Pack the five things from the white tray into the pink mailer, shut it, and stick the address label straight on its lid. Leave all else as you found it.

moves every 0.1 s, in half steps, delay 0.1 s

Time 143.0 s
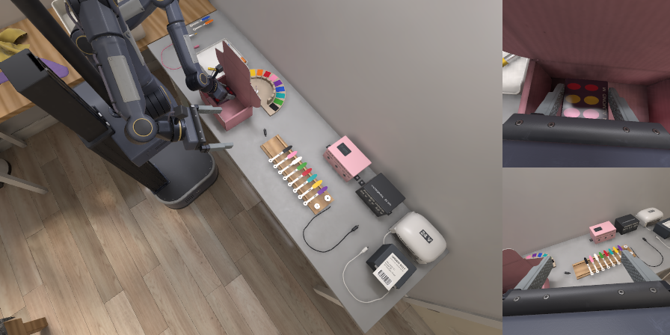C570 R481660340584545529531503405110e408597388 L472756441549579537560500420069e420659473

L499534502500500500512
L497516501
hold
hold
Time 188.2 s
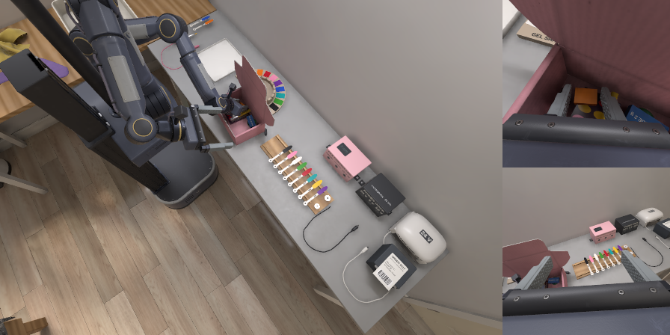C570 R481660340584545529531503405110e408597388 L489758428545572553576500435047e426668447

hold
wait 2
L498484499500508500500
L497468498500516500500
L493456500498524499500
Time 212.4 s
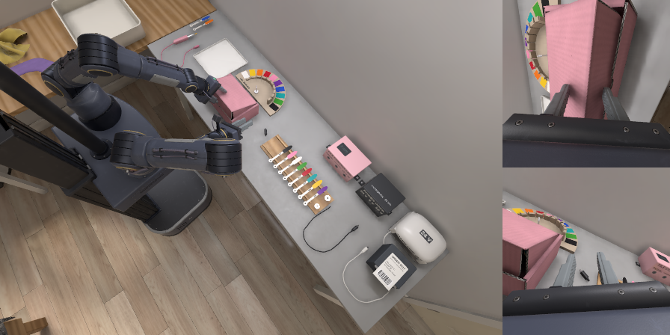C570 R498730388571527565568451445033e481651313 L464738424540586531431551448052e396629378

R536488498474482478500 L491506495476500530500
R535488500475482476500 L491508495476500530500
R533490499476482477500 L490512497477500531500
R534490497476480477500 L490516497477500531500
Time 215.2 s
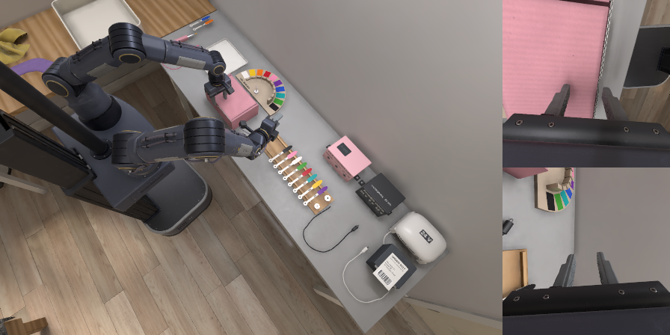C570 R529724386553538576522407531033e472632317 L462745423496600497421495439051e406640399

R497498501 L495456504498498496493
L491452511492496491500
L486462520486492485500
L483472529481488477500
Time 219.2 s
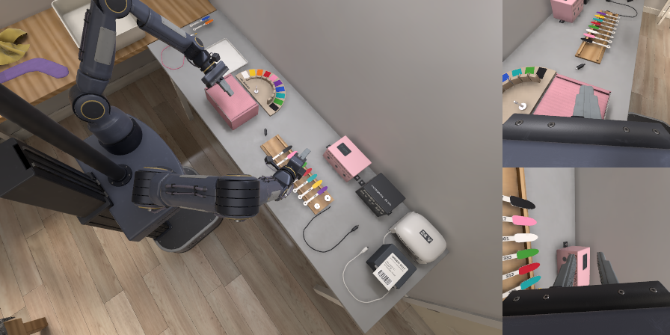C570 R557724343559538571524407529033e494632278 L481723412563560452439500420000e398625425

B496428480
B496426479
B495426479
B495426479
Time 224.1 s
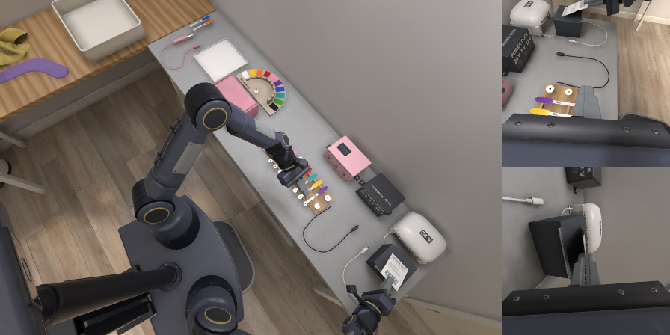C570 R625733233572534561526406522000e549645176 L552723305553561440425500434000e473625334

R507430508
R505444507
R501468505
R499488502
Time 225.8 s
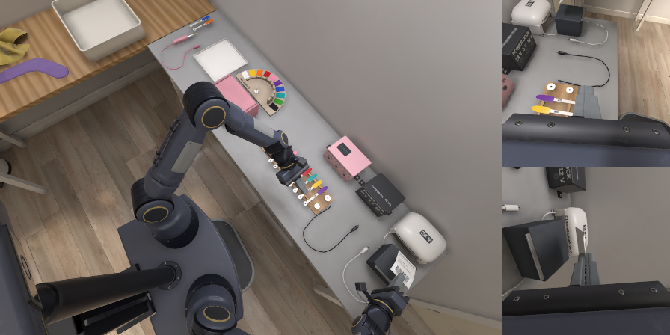C570 R625722241571534562526406522000e543638181 L549723310553561441426500433000e469625338

B501542524
B500550528
B499558533
B500563535
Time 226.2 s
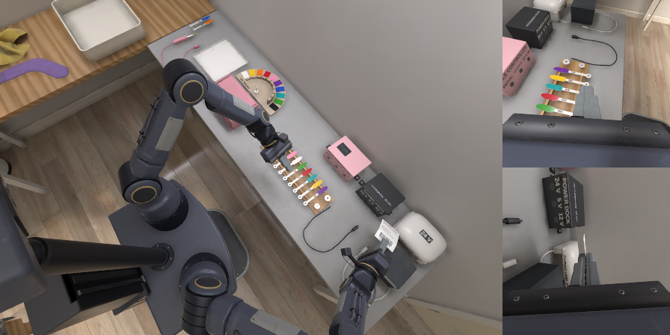C570 R615722269566534567524406524000e540637200 L535723333557561445431500428000e457625352

B500567538
B500568539
B499570540
B499567538
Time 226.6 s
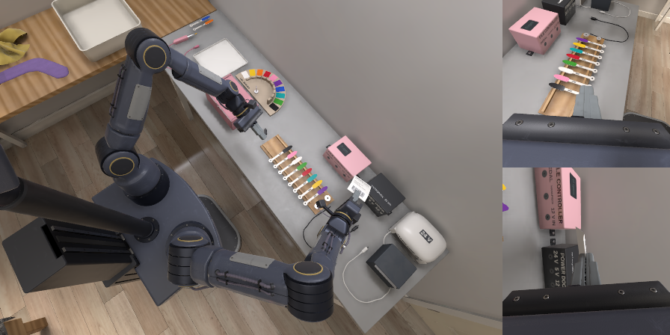C570 R596721313559534573521406526000e529638234 L510723367563561452439500420000e430625377

B499564536
B500556532
B501550528
B501540523
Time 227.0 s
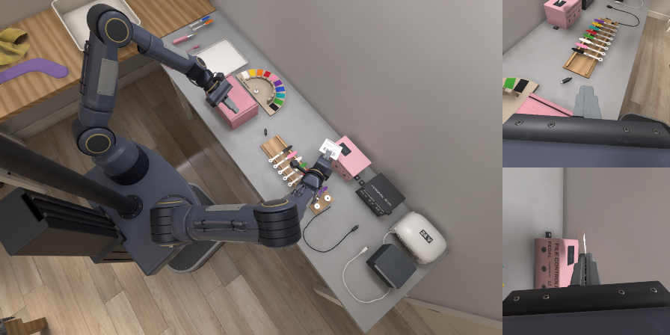C570 R574721351551534579518406529000e515638267 L482722397568560458448500415000e401625399

B500531518
B500520512
hold
hold
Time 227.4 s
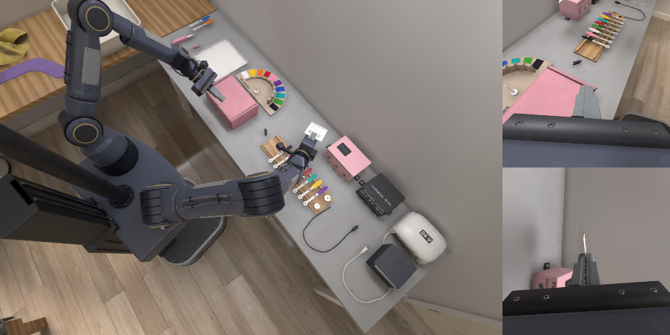C570 R563721367547534581517406529000e506638283 L469722409570560461452500412000e386625408

hold
R499498497500498500500
hold
hold
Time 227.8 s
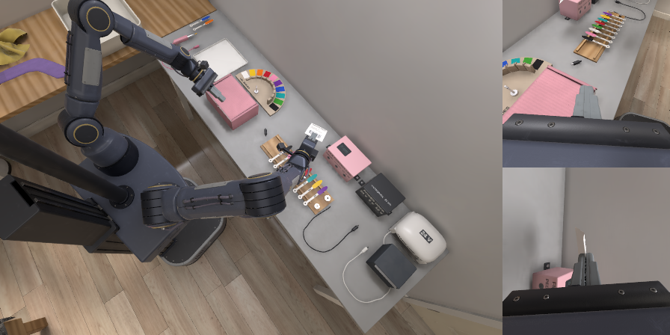C570 R564721367547534582517406530000e506638284 L470723408570561461452500412000e386625408

R497498501
hold
hold
R474500513501502498500 L497500510
R449500528501506498500 L496502523
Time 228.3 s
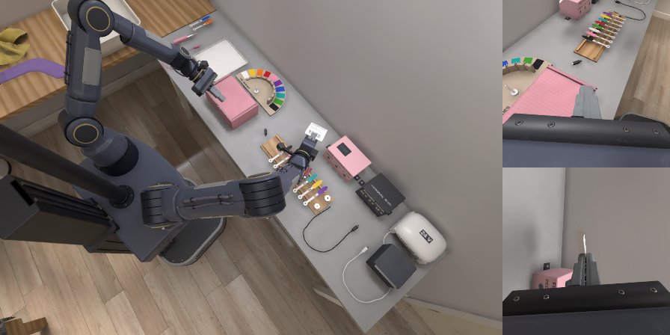C570 R564721367547534582517406530000e506638284 L470723408570561461452500412000e386625408

R425502545503508499500 L495504536500502500500
R414502552504510498500 L495504541498502499500
R405506556502512497500 L494504545499502497500
R406504554502512497500 L495504544
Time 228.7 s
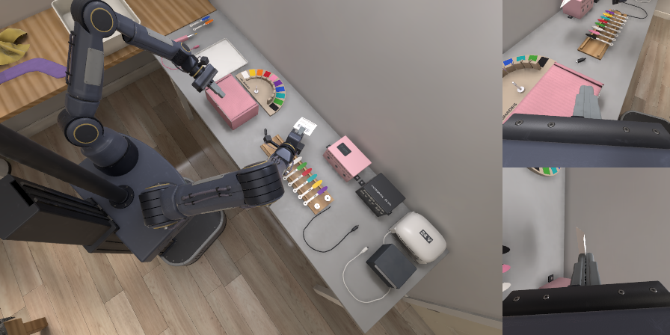C570 R547722377552532579517405526000e504635295 L469724416569560460451499413000e386629411

R407504552504512498500e485506581 L495504544
R404506553504512498500e483508585 L495504544500502500500
R404506553502510497500e480514586 L494506545
R406506554502510497500 L495504544499502497500
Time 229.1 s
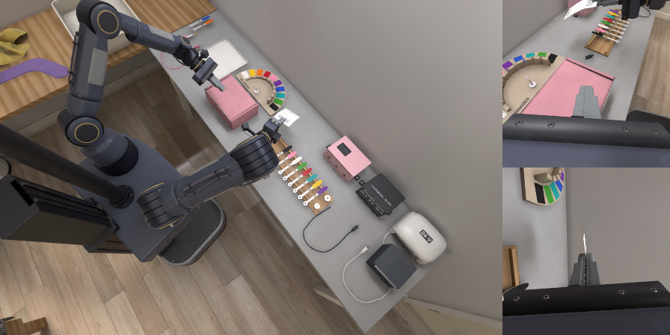C570 R530723387559529576518404523000e502636308 L469725424569560459450500413000e387632413

R407504552504512498500 L495504544
R406504554504512498500 L495504544
R407504552504512498500 L496506542500502500500
R406504554504512498500 L495504544
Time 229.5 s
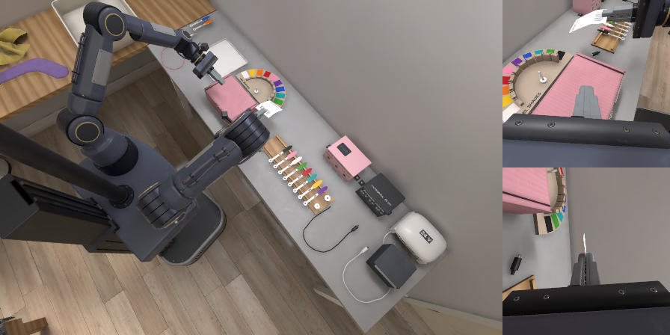C570 R511725398565527571517404520000e496641326 L468726434569559458449500414000e388637417

R407504552504510498500 L496504542499502497500
R406504554504510498500 L496504542
R406506554504510498500 L496506542501502498500
R404506553504512498500 L498504543
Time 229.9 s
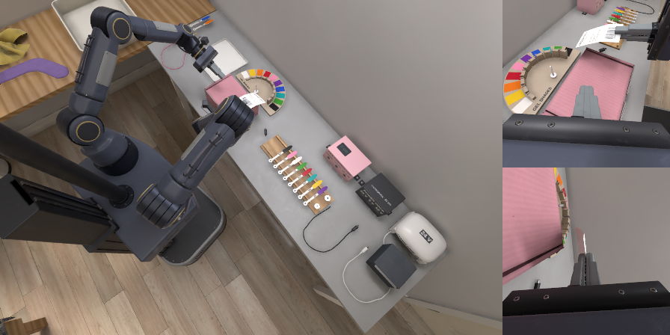C570 R491726410571524566517403517000e486648343 L467727443569558457448500415000e389644420

R409506549504512498500 L498504543500502500500
R416506546503510499500 L500506535498502499500
R439512534501506498500 L514510508
R461520519 L529516478
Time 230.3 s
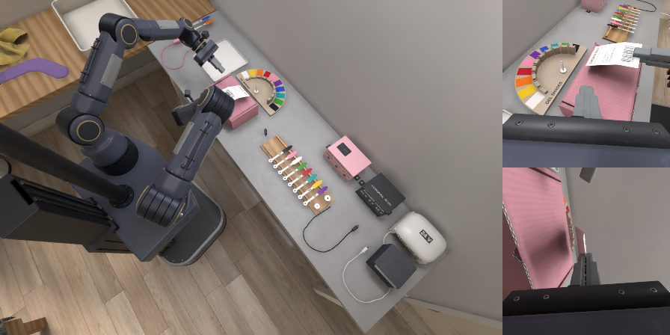C570 R470728422577521560517402513000e468659359 L467729453569557456446500416000e390653424

R484526504 L541518454
R495530497502500501500 L545522443
R499530495 L546522441
R498530496 L544522445
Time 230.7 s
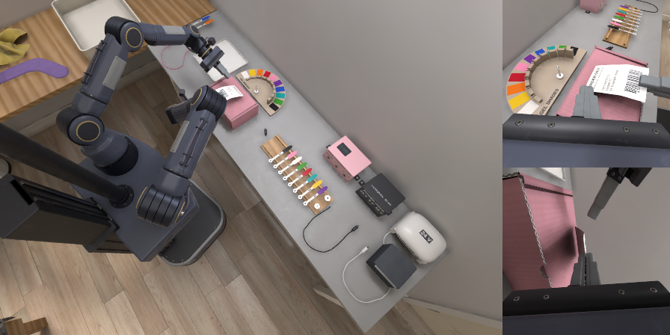C570 R467733423578521560516402513000e466663361 L475733445569557456446500416000e394653422

R498526496 L538516450
R499520497 L529512462
L516506477
hold
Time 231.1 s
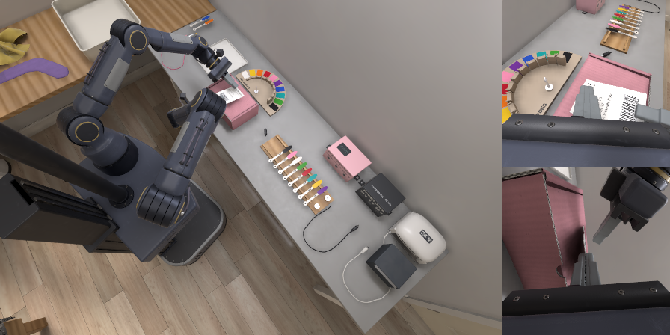C570 R466739423577521560516402513000e465667362 L483737436569557456446500416000e398653419

hold
hold
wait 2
L501498498
R502500497
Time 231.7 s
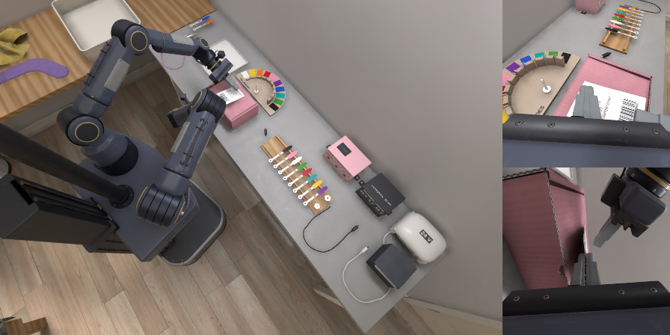C570 R466739423577521560517402513000e465668362 L484737435569557456446500416000e399653419

hold
L500498496
R499498497
hold
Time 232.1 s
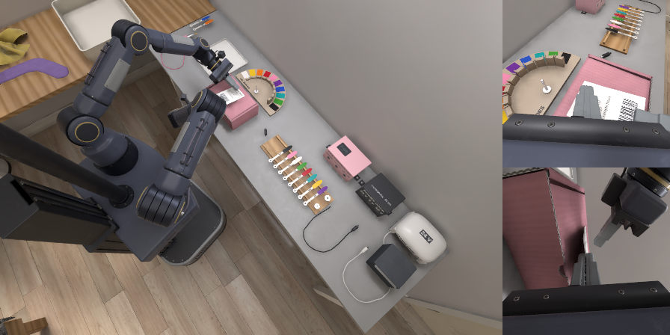C570 R467740423577521560517402513000e465668362 L484737434569557456446500416000e399653419

L499502497
L499508497
L499514497
L499516497
L498516499
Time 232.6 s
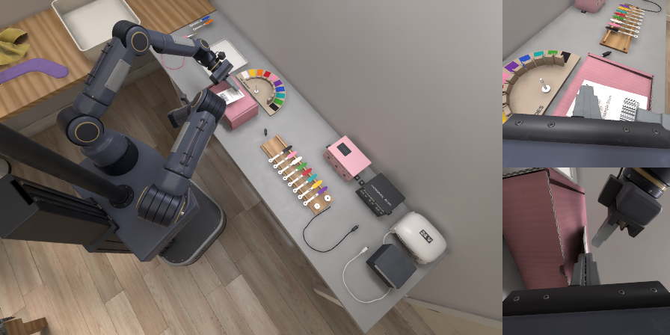C570 R467739423577521560517402513000e465668362 L484740434569557456446500416000e399655420

L500516500
L499514497
hold
hold
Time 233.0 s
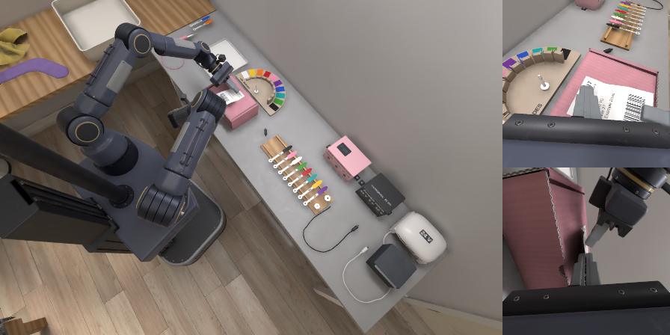C570 R467739423577521560517402513000e465668362 L484742434569557456446500416000e400657420

hold
R499498497500500500514
hold
L499504497
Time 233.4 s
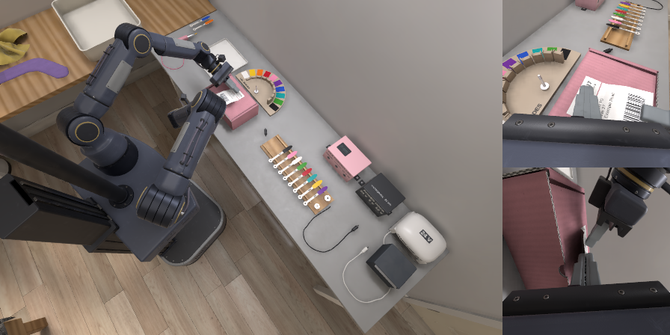C570 R467739423577521560517402513000e465668362 L484742434569557456446500416000e399657420

hold
R499498497
R485494486 L498504496
R473490475500502500516 L494504494
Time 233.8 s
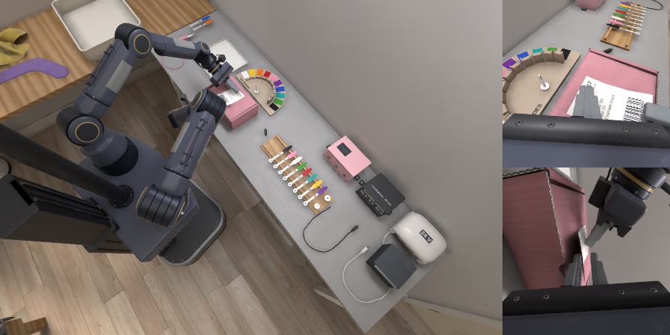C570 R467739423577521560517402513014e465668362 L484742434569557456446500416000e400657420

R478482462499500502500 L486506487
R497472457497500505500 L480506483
R515464451493500508500 L475506479
R526462448492500509540 L472506477e492482498
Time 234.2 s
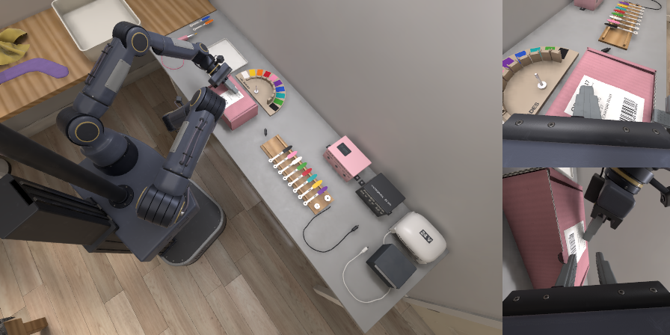C570 R464735415577524559519403514030e468661360 L481742432570556456446500416000e397654421

R529460445492500509500 L468506475
R531460446492502509500 L469506473
R531460446492502509500 L467508474
R529462450494500510500 L467508474
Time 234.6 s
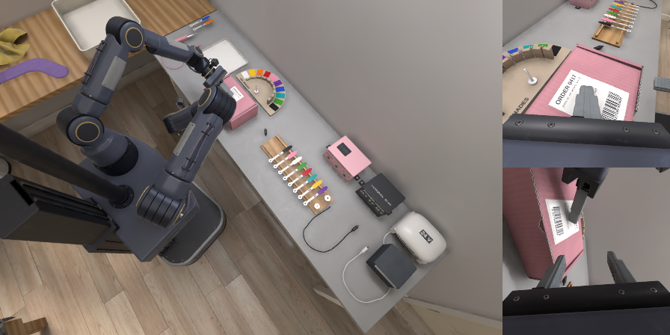C570 R469728405575532558525405519070e475653353 L476742428570556456446500416000e395651420

R532462449494500510500 L467506474
R531464451492500509500 L468506475
R525470457493502508500 L473506479
R519474467494502506500 L482506487
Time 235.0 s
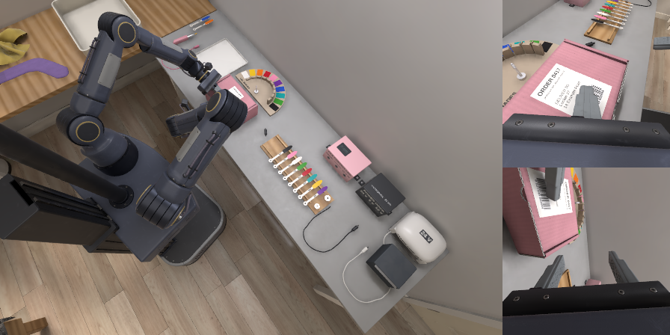C570 R476719394572541556532409525070e485639338 L469743423570556456446500416000e390647421

R511486481 L509504508
R504494493499500502500 L538504527
L554502538
L556502539
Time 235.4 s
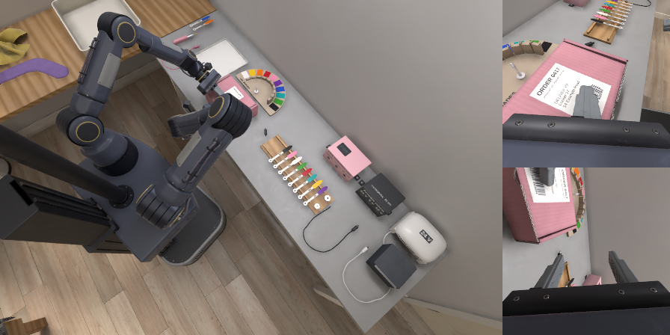C570 R478717391571544555535410527070e486636334 L473743426570556455446500416000e394650421

L555502541
L551500539
L531488527
L505470515502500501540
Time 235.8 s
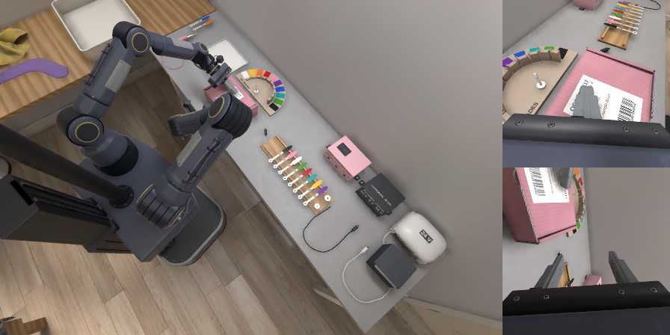C570 R478717391572544554535410527070e486636335 L483742434569557455446500416000e399657420

L480450514501496498540
R498498496 L461444519501492498540
L441450526500488500540
L428456532500484500540
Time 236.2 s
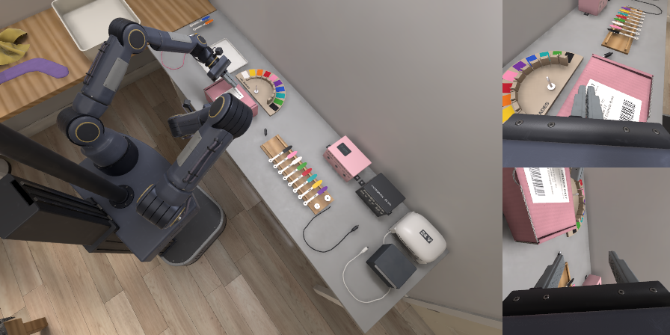C570 R478717391572544555535410527070e486636335 L480734438571557458448500414009e396651420

L420458534500482500540
L418460533498484499532
L417460535498484499500e446456494
L424462532498484499500
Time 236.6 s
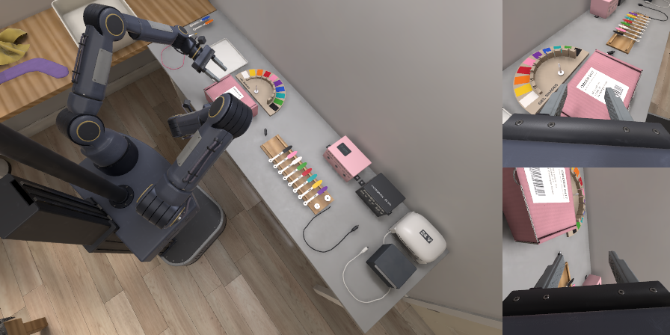C570 R478717391572544555535410527070e486636335 L464725445575556466459500409067e383639420

L434466526500486500500
L448474521501490498500
L471486511501494498500
hold
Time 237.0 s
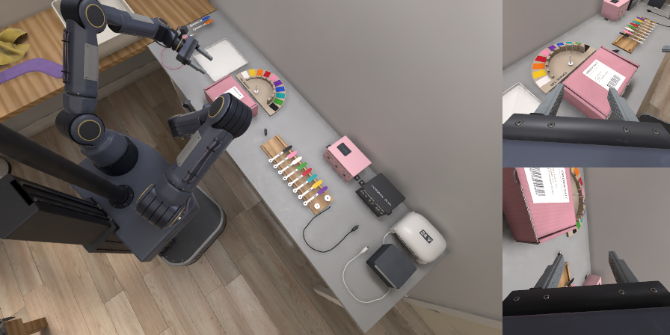C570 R478717391572544554535410527070e486636335 L450718451579556474469500405070e374632418

L499498497
hold
hold
hold
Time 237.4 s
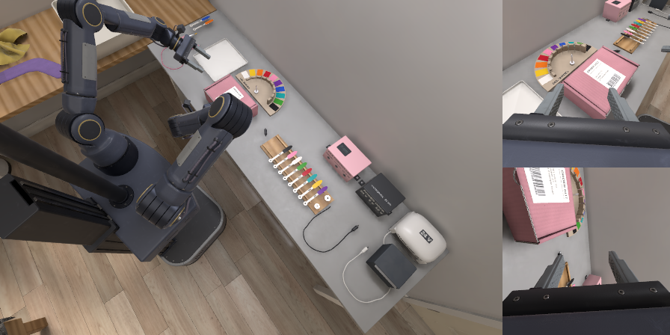C570 R478717391572544554535410527070e486636335 L449718452579555475470500405070e372631418

hold
hold
hold
hold
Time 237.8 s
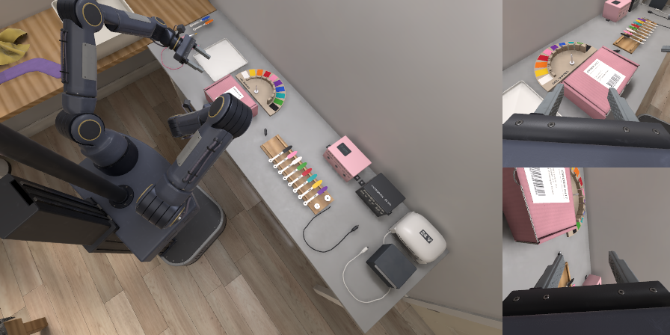C570 R478717391572544554535410527070e486636335 L449718452579555475470500405070e372631418

hold
hold
hold
hold
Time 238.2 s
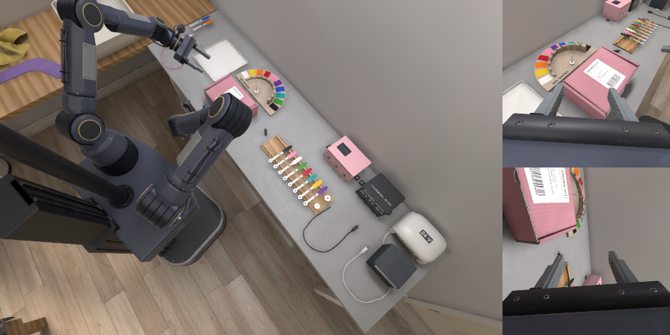C570 R478717391572544554535410527070e486636335 L449718452579555475470500405070e372631418

done
